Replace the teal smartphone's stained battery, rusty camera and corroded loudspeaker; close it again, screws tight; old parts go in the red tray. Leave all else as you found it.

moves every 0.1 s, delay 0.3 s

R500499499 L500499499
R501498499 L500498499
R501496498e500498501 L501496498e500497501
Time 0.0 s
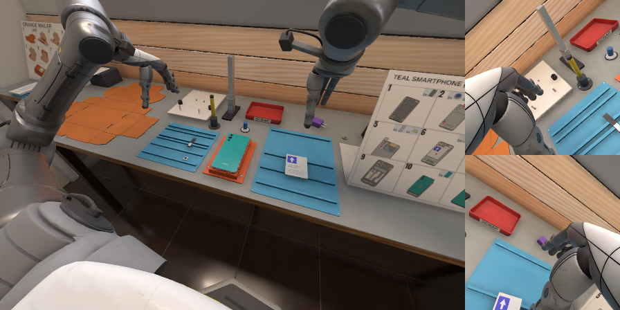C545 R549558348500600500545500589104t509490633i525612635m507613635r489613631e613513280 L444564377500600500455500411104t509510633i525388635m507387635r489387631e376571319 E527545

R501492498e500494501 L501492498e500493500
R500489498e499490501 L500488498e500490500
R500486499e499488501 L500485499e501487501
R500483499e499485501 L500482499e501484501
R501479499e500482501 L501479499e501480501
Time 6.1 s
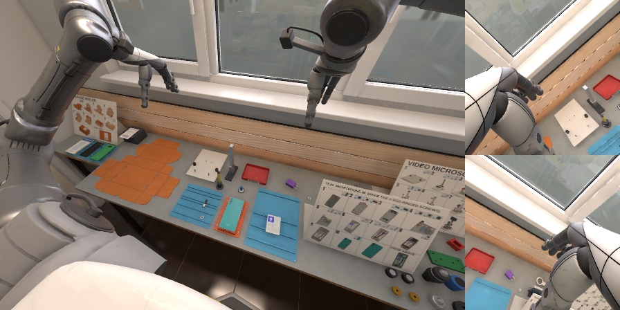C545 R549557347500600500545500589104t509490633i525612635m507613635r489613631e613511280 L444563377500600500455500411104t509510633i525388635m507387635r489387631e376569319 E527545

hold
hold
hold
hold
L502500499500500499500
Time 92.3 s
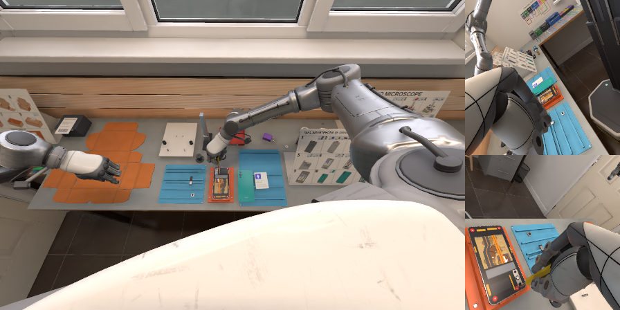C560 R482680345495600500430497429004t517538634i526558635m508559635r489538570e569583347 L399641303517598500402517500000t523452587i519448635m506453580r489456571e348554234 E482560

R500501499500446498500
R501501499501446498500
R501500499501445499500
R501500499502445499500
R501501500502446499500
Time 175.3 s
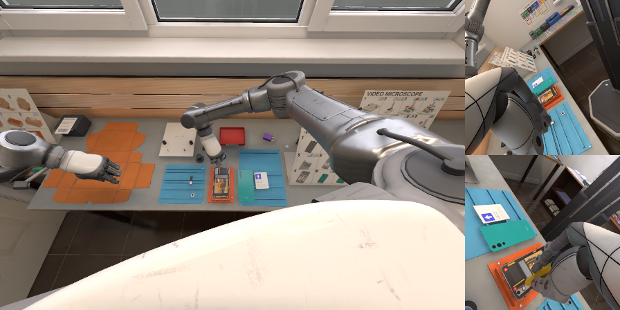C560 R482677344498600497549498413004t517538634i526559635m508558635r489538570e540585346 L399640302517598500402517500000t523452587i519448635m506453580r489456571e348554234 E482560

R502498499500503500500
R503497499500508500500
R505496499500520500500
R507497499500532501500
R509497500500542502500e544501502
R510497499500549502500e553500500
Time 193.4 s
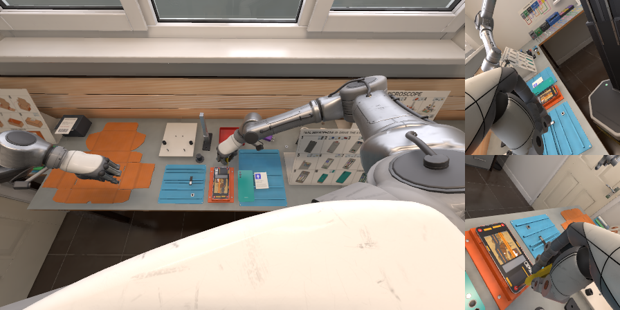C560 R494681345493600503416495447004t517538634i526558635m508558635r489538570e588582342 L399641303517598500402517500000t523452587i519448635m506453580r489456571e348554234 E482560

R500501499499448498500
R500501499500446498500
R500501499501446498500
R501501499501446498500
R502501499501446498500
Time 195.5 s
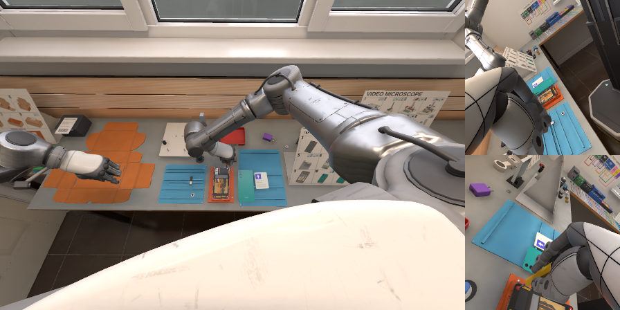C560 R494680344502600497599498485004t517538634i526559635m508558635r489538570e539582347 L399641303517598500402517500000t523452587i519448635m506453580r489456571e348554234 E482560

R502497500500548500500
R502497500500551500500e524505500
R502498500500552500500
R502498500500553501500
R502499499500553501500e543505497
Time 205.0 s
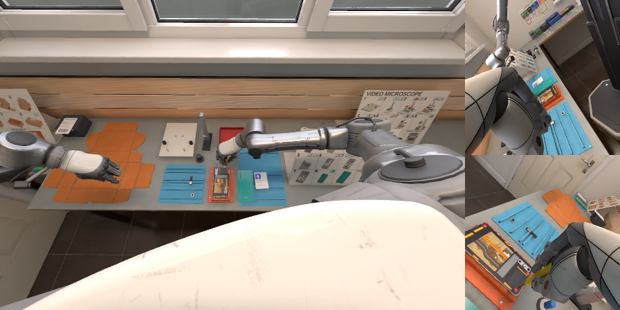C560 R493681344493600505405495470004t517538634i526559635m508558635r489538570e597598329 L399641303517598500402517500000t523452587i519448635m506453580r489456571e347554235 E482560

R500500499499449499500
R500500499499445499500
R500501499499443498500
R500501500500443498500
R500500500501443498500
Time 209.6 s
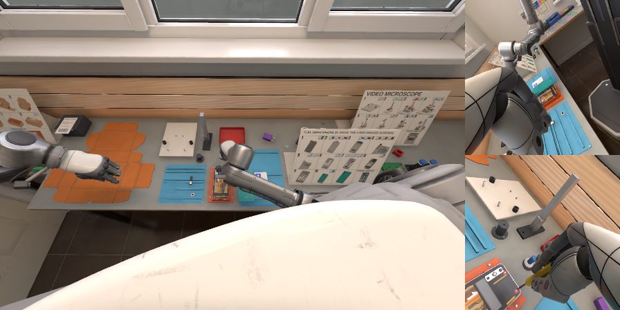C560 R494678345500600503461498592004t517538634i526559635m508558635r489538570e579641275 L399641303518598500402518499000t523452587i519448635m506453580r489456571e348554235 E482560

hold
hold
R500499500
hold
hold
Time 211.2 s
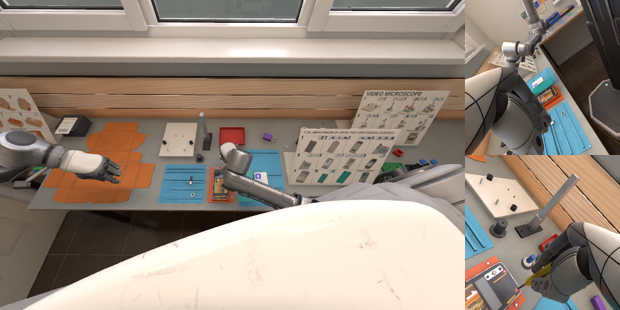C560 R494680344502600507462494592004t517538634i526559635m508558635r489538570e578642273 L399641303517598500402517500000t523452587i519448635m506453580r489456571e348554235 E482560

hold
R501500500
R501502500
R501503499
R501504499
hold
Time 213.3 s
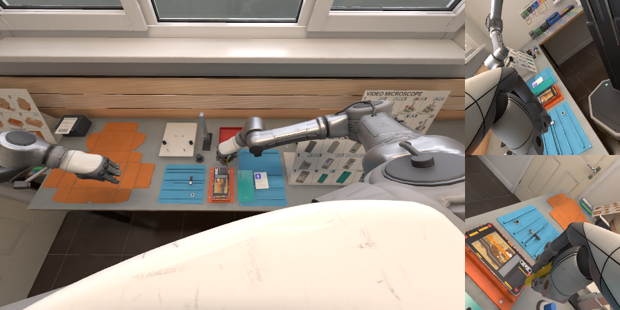C560 R493680344493600504406495465004t517538633i526559635m508558635r489538570e593587338 L399641303517598500402517500000t523452587i519448635m506453580r489456571e347554234 E482560

R500501499499452498500
R500500499499448498500
R500500499500446498500
R500501499500446498500
R501501500501447498500
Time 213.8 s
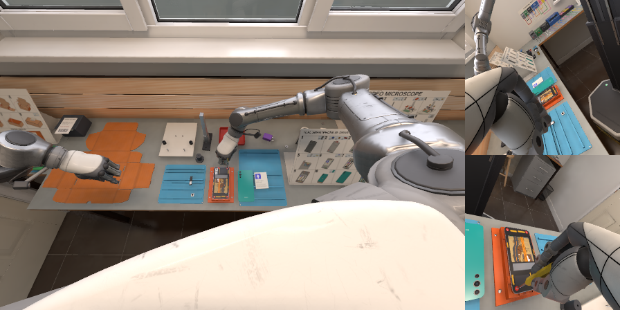C560 R494680344494600499454496412004t517538634i526559635m508558635r489538570e573586345 L399640303517598500402517500000t523452587i519448635m506453580r489456571e347554234 E482560

R501501499501447498500
R501501499501446498500
R501501500502446499500
R501501500502446499500
R501501499502448499500
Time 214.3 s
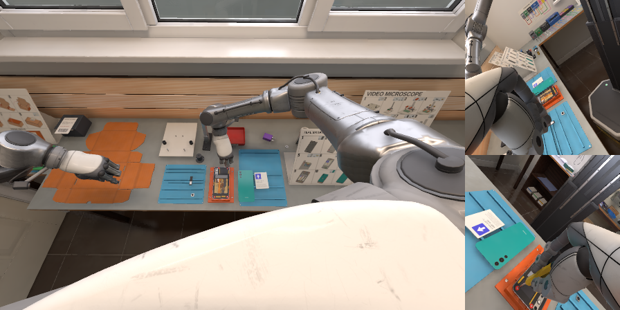C560 R494680344498600495546497411004t517538634i526559635m508558635r489538570e549586346 L399640303517598500402517500000t523452587i519448635m506453580r489456571e348554234 E482560

R500501499501457500500
R501501499501469500500
R501501499501483500500
hold
hold
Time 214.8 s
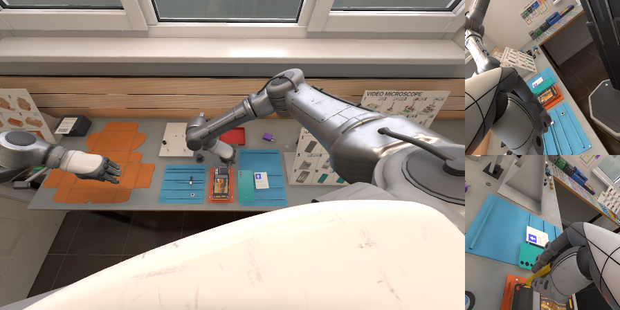C560 R494680344501600497597498477004t517538634i526559635m508558635r489538570e539584347 L399640303517598500402517500000t523452587i519448635m506453580r489456571e348554234 E482560

hold
R501498500
R501497500500501500500
R501495500500508500500
R502493499500517500500
R502494499500531500500
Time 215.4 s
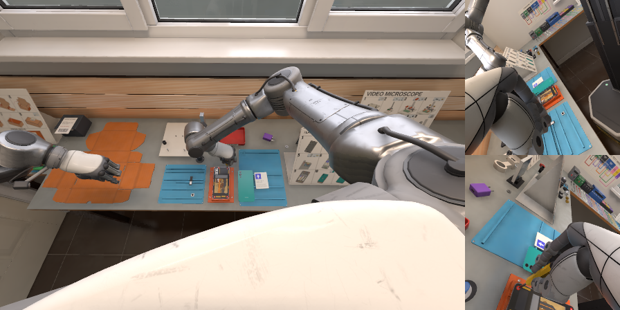C560 R494680344502600497599498486004t517538634i526559635m508558635r489538570e539583347 L399640303517598500402517500000t523452587i519448635m506453580r489456571e348554234 E482560

R501497499500543500500
R501499500500551500500
R502499500500554501500e527506500
R502499500500555501500
R502499500499556501500
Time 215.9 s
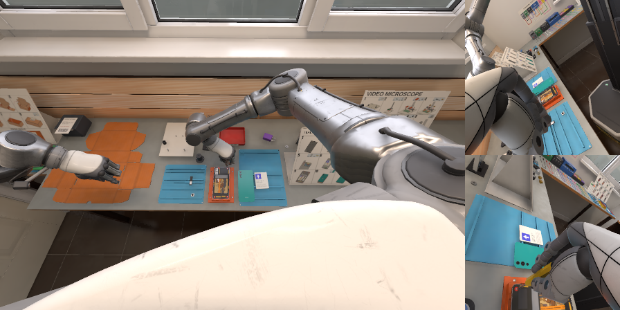C560 R494678344501600497585498447004t517538634i526559635m508558635r489538570e543585347 L399640303517598500402517500000t523452587i519448635m506453580r489456571e348554234 E482560

R502499500499556501500e546507495
R502499500500556501500
R501499500500555501500
R502500500500555501500e552502486
R502500500500556501500
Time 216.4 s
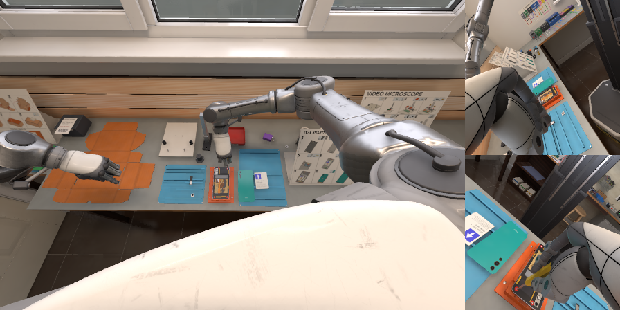C560 R494678344498600498502498400004t517538634i526559635m508558635r489538570e562588345 L399640302517598500402517500000t523452587i519448635m506453580r489456571e348554234 E482560

R502500499501556502500
R501499498501554502500e547526465
R499498497501553502500
R499499497501552502500e529562437
R499499497502549502500
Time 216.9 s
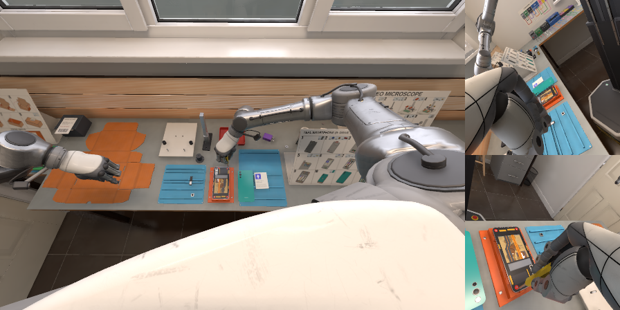C560 R494678345499600501412500453004t517538634i526559635m508558635r489538570e593592335 L399641302518598500402518500000t523452587i519448635m506453580r489456571e347554234 E482560

R501500499502540502500
R501499500502527501500
R500500500502514500500
hold
hold
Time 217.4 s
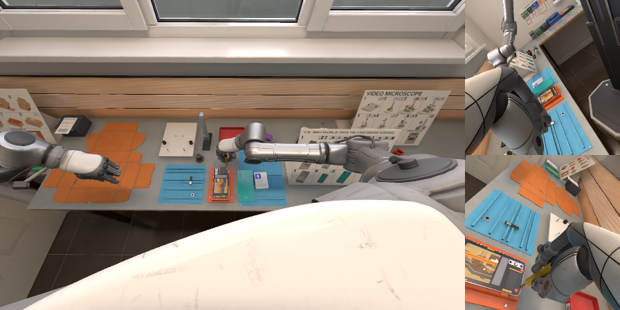C560 R493678345498600501405498532004t517538634i526559635m508558635r489538570e600618307 L399640303517598500402517499000t523452587i519448635m506453580r489456571e347554235 E482560

hold
hold
hold
R501499499
R501499499
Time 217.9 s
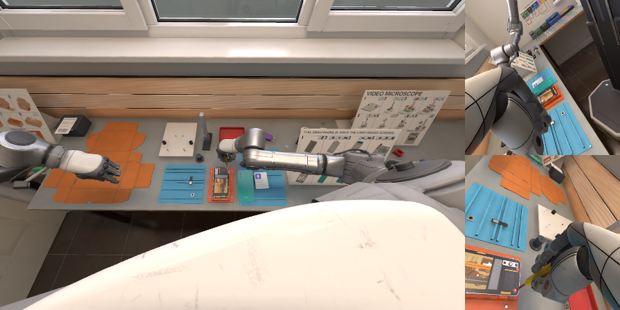C560 R493678345499600503408498539004t517538634i526559635m508558635r489538570e599620305 L399640303517598500402517500000t523452587i519448635m506453580r489456571e347554234 E482560

hold
hold
R503499497502500502500
R503499495504500503500
R503501496
R501502498
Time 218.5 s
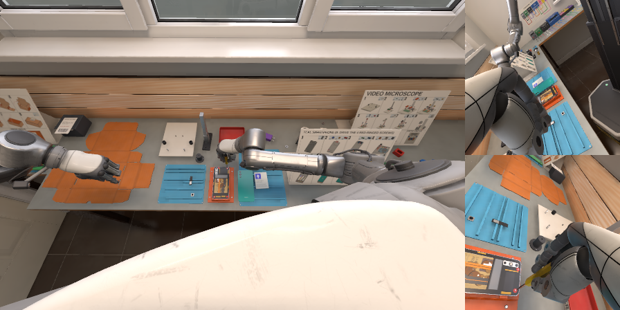C560 R493678344498600504408497539004t517538634i526559635m508558635r489538570e600621304 L399640303517598500402517500000t523452587i519448635m506453580r489456571e347554234 E482560

R501503500
R501503500
hold
R501500499
hold
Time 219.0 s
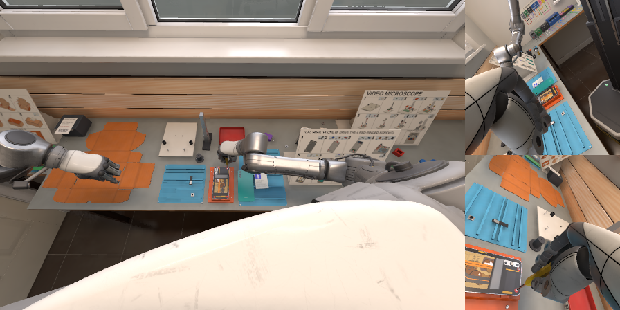C560 R494679344496600506408494539004t517538634i526559635m508558635r489538570e601622301 L399640303517598500402517499000t523452587i519448635m506453580r489456571e347554234 E482560

hold
hold
hold
R501499500
hold
hold
R501500500
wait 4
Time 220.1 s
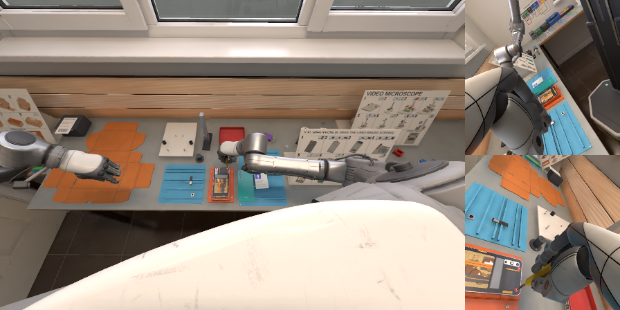C560 R494680344496600506408494539004t517538634i526559635m508558635r489538570e601622301 L399640303517598500402517500000t523452587i519448635m506453580r489456571e347554234 E482560

R501501499
R501503499
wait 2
R501501500501495500500
R501501500501485500500
R501501499500473500500
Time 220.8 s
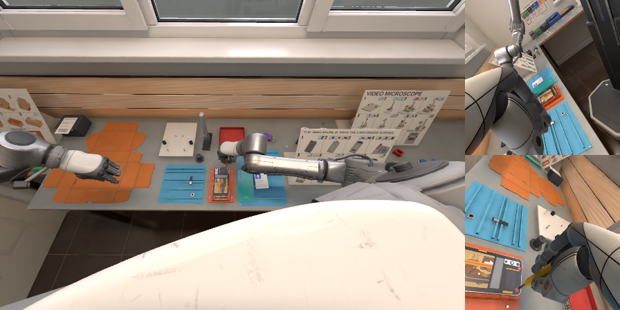C560 R493680344496600507408494539004t517538634i526559635m508558635r489538570e600622301 L399640303517598500402517500000t523452587i519448635m506453580r489456571e347554235 E482560

R502501500499462500500
R503501501499459500500
R504501502499463500500
R504501501498467500500
R503501500498469500500
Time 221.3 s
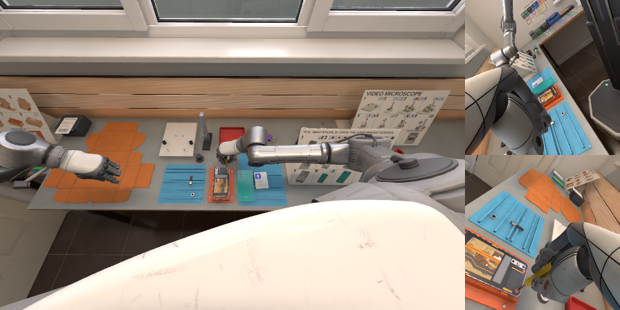C560 R493680344494600506400494496004t517538633i526559635m508558635r489538570e600601325 L399640303517598500402517500000t523452587i519448635m506453580r489456571e347554235 E482560

R502500500499467499500
R501500499499462499500
R500500499499456499500
R500500499499451498500
R500501499499449498500
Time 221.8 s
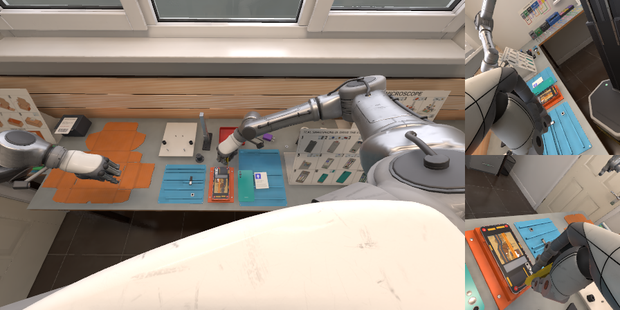C560 R494680345492600502420495440004t517538634i526559635m508558635r489538570e585584343 L399640303517598500402517500000t523452587i519448635m506453580r489456571e348554234 E482560

R500501499500448498500
R500501498501448498500
R500501499501447498500
R501501500501447498500
R501501499502447498500
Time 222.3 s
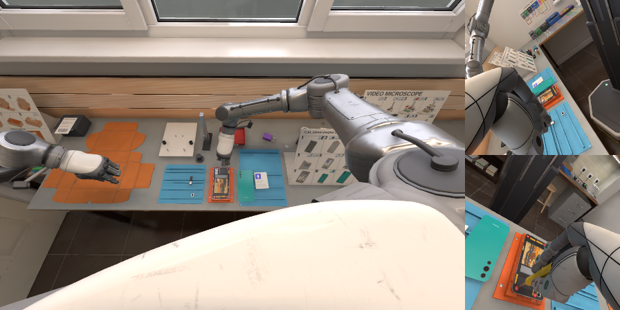C560 R494680344494600496487495401004t517538634i526559635m508558635r489538570e566586346 L399640303517598500402517500000t523452587i519448635m506453580r489456571e348554234 E482560

R501501499502453499500
R501501499501463499500
R501501499501477499500
R501501499501489500500
hold
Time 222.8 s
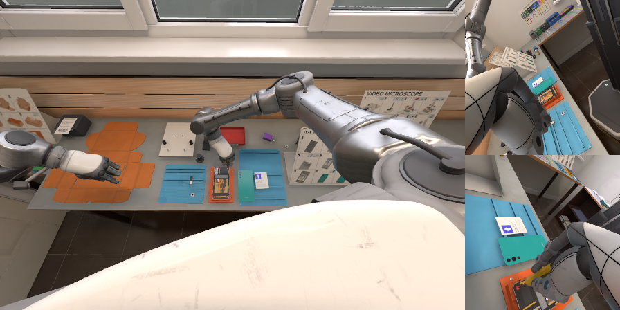C560 R494680344499600495570497429004t517538634i526559635m508558635r489538570e545586346 L399640303517598500402517500000t523452587i519448635m506453580r489456571e348554234 E482560

hold
hold
R501497499
R501494500
R501493500
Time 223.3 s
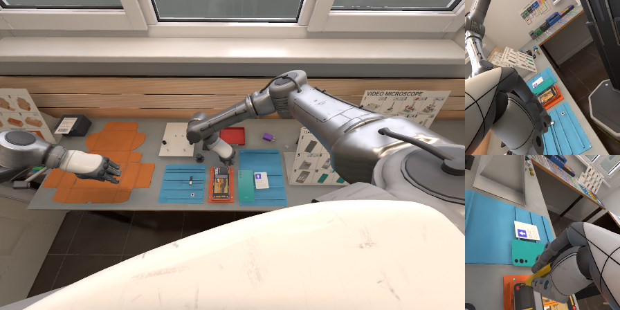C560 R494680344501600496584497446004t517538634i526559635m508558635r489538570e542585346 L399640303517598500402517500000t523452587i519448635m506453580r489456571e348554234 E482560

R502493499
R502494499
R501497499
hold
hold
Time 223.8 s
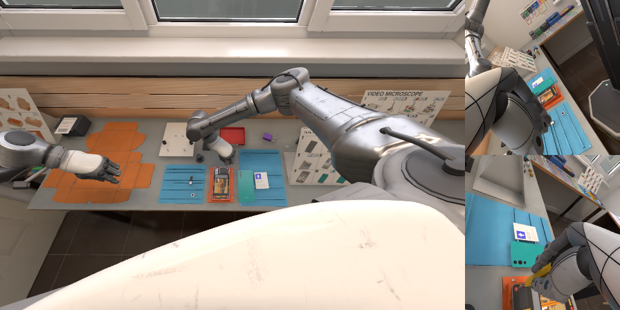C560 R494677344501600496584497446004t517538634i526559635m508558635r489538570e543583347 L399640302517598500402517500000t523452587i519448635m506453580r489456571e348554234 E482560

R501498498500503500500
R502497496500508500500
R502496491500520500500
R502496486500533500500
R502497482500544500500e532506499
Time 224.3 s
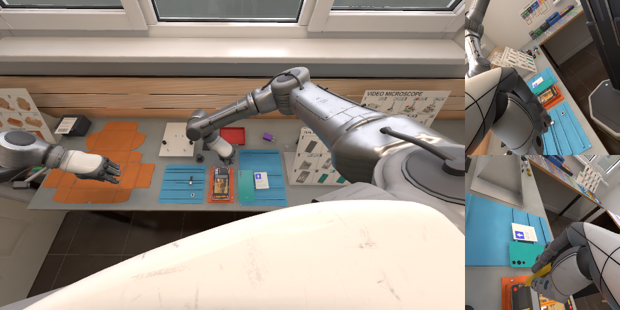C560 R494677343501600496581497441004t517538634i526559635m508558635r489538570e544583347 L399640302517598500402517500000t523452587i519448635m506453580r489456571e348554234 E482560

R502498479500551501500e542506498
R503498478500554501500e550506495
R503497478499554501500e556507490
R502498478499554501500e558507486
R502499477500554501500
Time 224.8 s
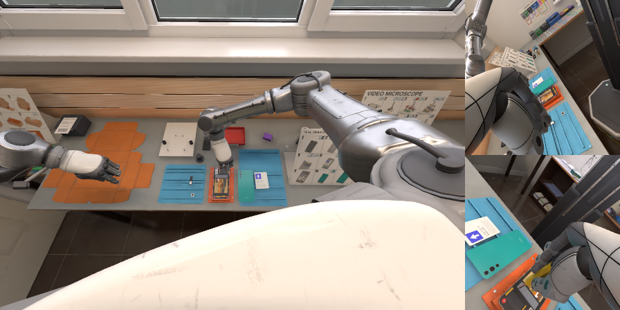C560 R494676334498600498516498401004t517538634i526559635m508558635r489538570e563586346 L399640302518598500402518500000t523452587i519448635m506453580r489456571e348554234 E482560

R502499478501555501500
R502499477501555502500
R502499476500554503500e555536451
R501498474500553503500e548558430
R500498475501554502500e535572410
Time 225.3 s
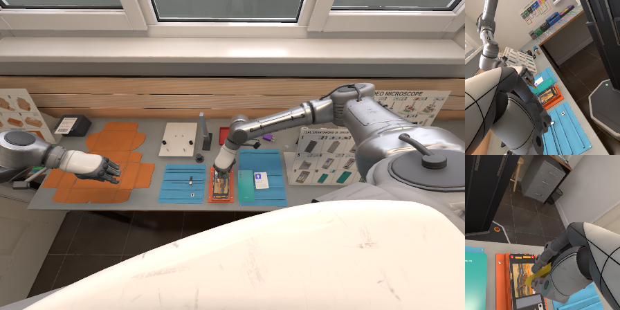C560 R494676324499600502427500431004t517538634i526559635m508558635r489538570e591591336 L399640302518598500402518499000t523452587i519448635m506453580r489456571e348554234 E482560

R500499476501554502500e518575397
R501500478502553501500e500569392
R501500480502549500500
R501499485502538500500
R501499491502525500500
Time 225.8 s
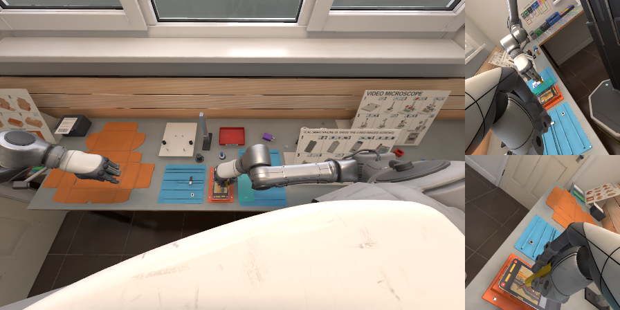C560 R494675312499600502402498519004t517538634i526559635m508558635r489538570e605624292 L399640303517598500402517499000t523452587i519448635m506453580r489456571e347554234 E482560

R501500496502512500500
hold
hold
hold
hold
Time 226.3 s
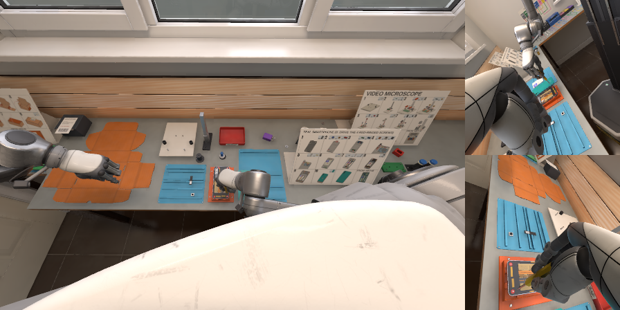C560 R494675309499600503417498556004t517538634i526559635m508558635r489538570e599635269 L399640303518598500402518500000t523452587i519448635m506453580r489456571e348554235 E482560

hold
R501499498
hold
hold
R501500499
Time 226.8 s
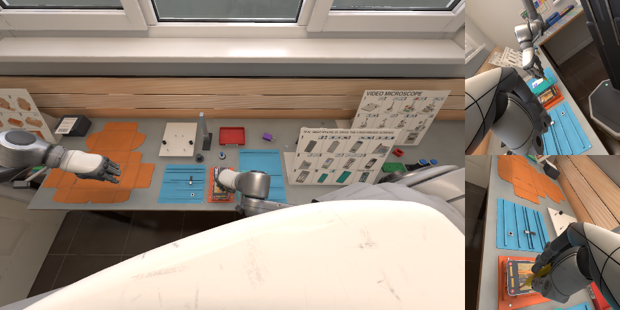C560 R494675308500600504417497556004t517538634i526559635m508558635r489538570e599635268 L399640303517598500402517500000t523452587i519448635m506453580r489456571e347554235 E482560

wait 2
Re495503493
Re489507479
R501499499e484510469
Re483509470
hold
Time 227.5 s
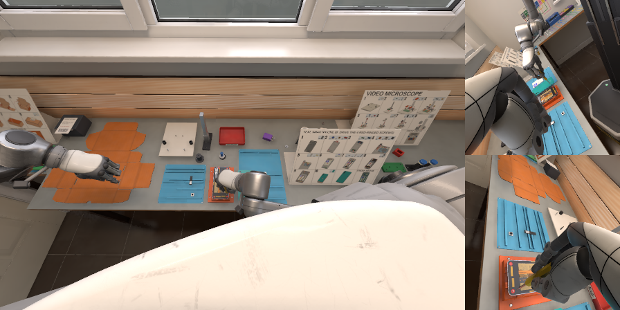C560 R494675308500600504417498556004t517538634i526559635m508558635r489538570e597636263 L399640303517598500402517500000t523452587i519448635m506453580r489456571e347554235 E482560

hold
hold
R501500500501507500500
R501499500501515500500
R500500499500521499500
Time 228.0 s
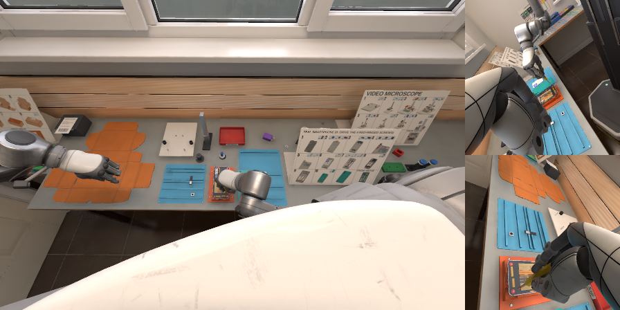C560 R494675308500600504417498556004t517538634i526559635m508558635r489538570e593639256 L399640303517598500402517500000t523452587i519448635m506453580r489456571e348554235 E482560

R500502499500524499500
R501504500501519499500
R502505500501512500500
R502505501
hold
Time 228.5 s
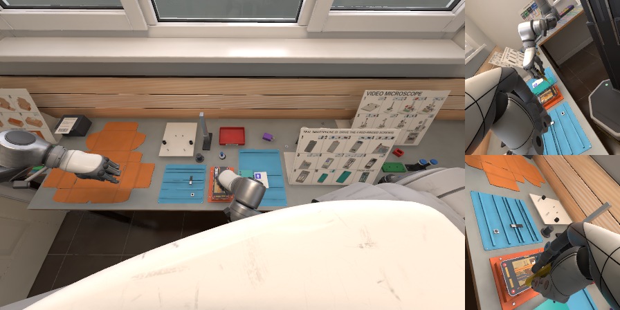C560 R494676309501600504438498578004t517538634i526559635m508558635r489538570e583641243 L399640303517598500402517500000t523452587i519448635m506453580r489456571e348554235 E482560

R501501500
hold
hold
hold
hold
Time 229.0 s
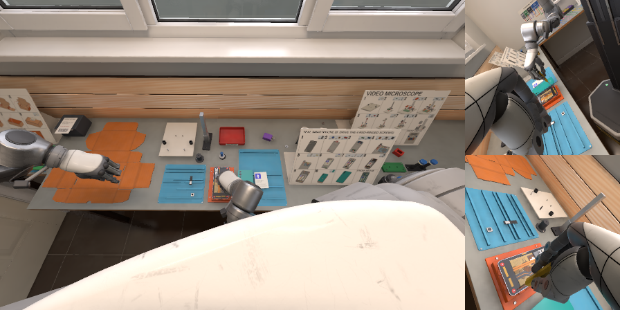C560 R494678309502600504443498582004t517538634i526559635m508558635r489538570e579642238 L399640303517598500402517500000t523452587i519448635m506453580r489456571e347554235 E482560

hold
R502499500
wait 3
R501500497502500500500
R501500494504500501500
R501502495
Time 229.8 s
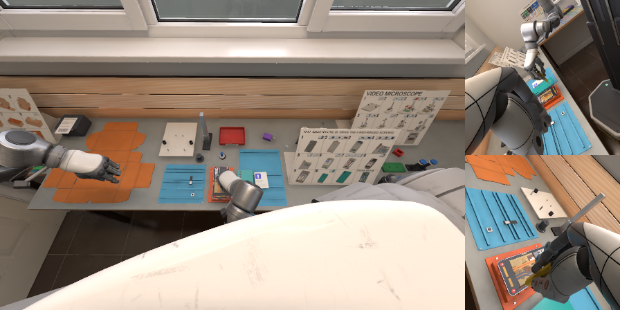C560 R494677309502600504443497582004t517538634i526559635m508558635r489538570e580642238 L399640303517598500402517500000t523452587i519448635m506453580r489456571e348554235 E482560

R501504497
R501505499
R501504500
R502502500
hold
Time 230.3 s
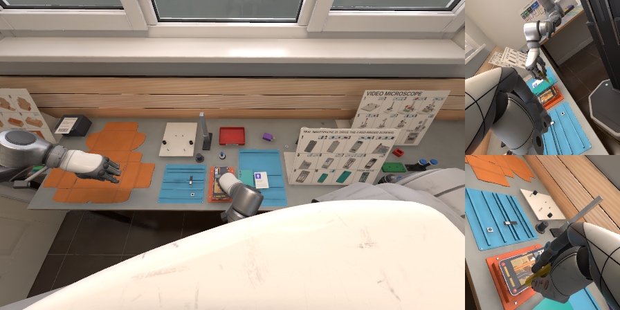C560 R494678308501600508443494582004t517538634i526559635m508558635r489538570e580641236 L399640303517598500402517500000t523452587i519448635m506453580r489456571e348554235 E482560

hold
hold
R500500499
R500501499
R500502500
R501503500
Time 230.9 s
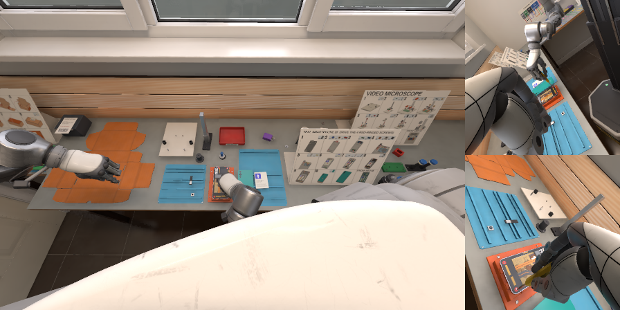C560 R494680308501600508443494582004t517538634i526559635m508558635r489538570e581641235 L399640303517598500402517500000t523452587i519448635m506453580r489456571e348554235 E482560

R501503499
hold
R502502499500495500500
R502501499500484500500
R502502500500470500500
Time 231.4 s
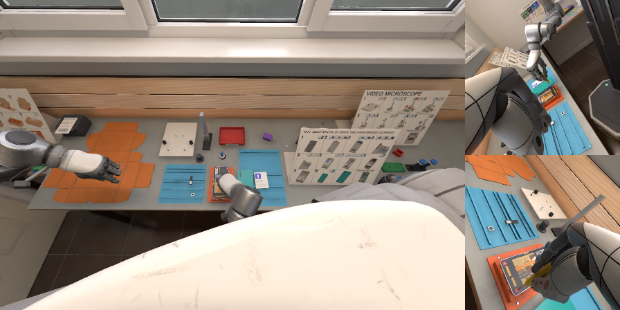C560 R494680308501600508443494582004t517538633i526559635m508558635r489538570e580641235 L399640303517598500402517500000t523452587i519448635m506453580r489456571e348554235 E482560

R502502501500457500500
R503501500499449500500
R503501500499447500500
R503501500499446500500
R503501500498446500500
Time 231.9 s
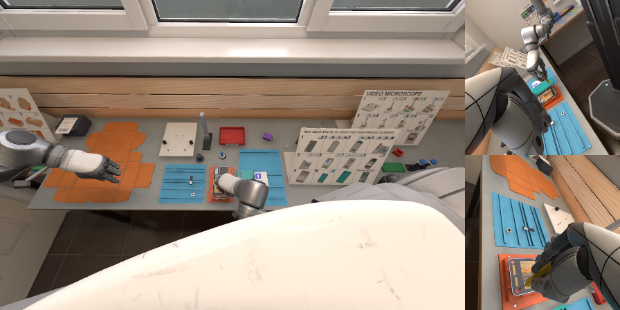C560 R493680308498600509411494546004t517538633i526559635m508558635r489538570e600635266 L399640303517598500402517500000t523452587i519448635m506453580r489456571e347554236 E482560

R504501501497447500500
R504501502497449500500
R503501503498451499500
R503501502498452499500
R502500501499450498500
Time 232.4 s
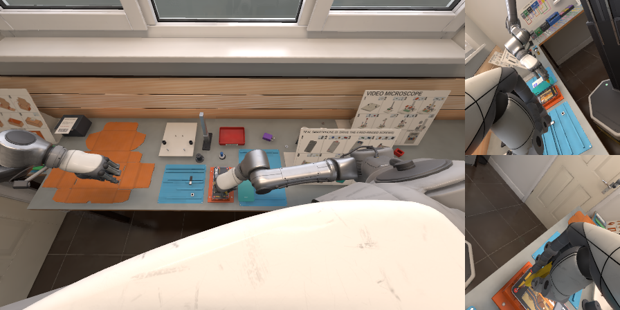C560 R493680307492600504412495454004t517538633i526559635m508558635r489538570e600605321 L399640303517598500402517500000t523452587i519448635m506453580r489456571e347554235 E482560

R502500500499448498500
R501500500499446498500
R500500500500446498500
R500500500500446498500
R501501499501446498500
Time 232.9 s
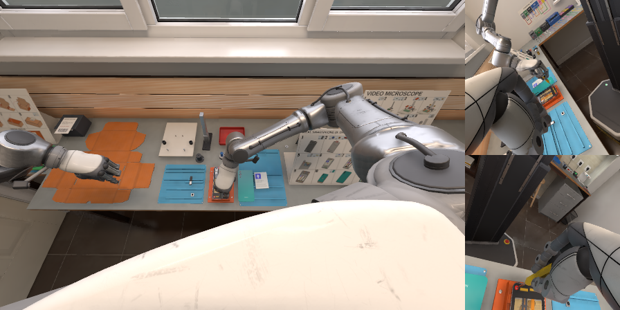C560 R494680307493600497481496402004t517538633i526559635m508558635r489538570e571588344 L399640303517598500402517500000t523452587i519448635m506453580r489456571e348554234 E482560

R501501499501446499500
R500501500502446499500
R500501500502446499500
R501501500502446500500
R501501500502452500500
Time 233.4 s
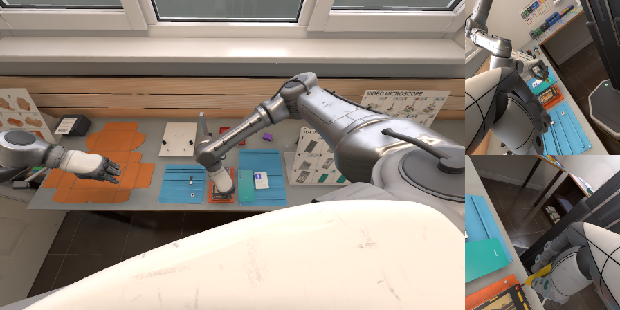C560 R494680307498600494570497429004t517538634i526559635m508558635r489538570e543586346 L399640303517598500402517500000t523452587i519448635m506453580r489456571e348554234 E482560

R501501499501462500500
R501501499501475500500
hold
R501501500501497500500
hold
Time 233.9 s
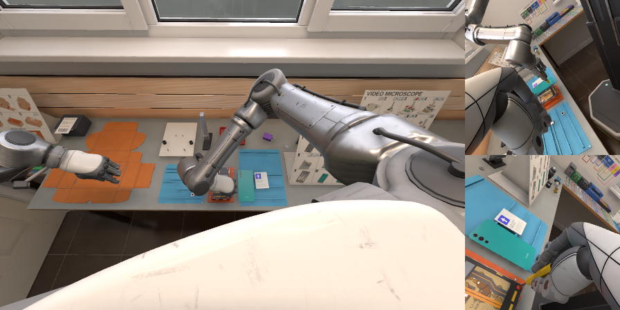C560 R494680307502600496600498502004t517538634i526559635m508558635r489538570e527583344 L399640303517598500402517500000t523452587i519448635m506453580r489456571e348554235 E482560

hold
R501498499500500500500
R501496500500501500500
R501494500500508500500
R501493500500517500500
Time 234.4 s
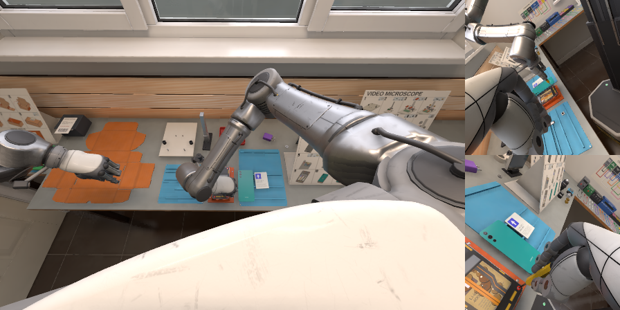C560 R494680307503600497600498508004t517538634i526559635m508558635r489538570e526583344 L399640303517598500402517500000t523452587i519448635m506453580r489456571e348554234 E482560

R502495500500531500500
R502497500500543500500
R502499500499551500500
R502499500499554501500
R502500500499555501500e549507502
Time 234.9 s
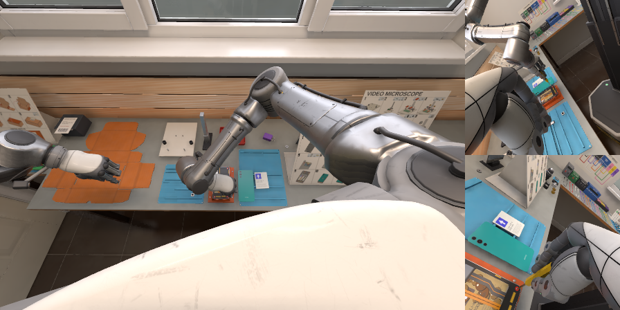C560 R494678307502600497599497483004t517538634i526559635m508558635r489538570e531583345 L399640303517598500402517500000t523452587i519448635m506453580r489456571e348554234 E482560

R502500500499555500500
R501499500499555500500
R502499500500555501500
R502500499500555501500
R502500499500555501500
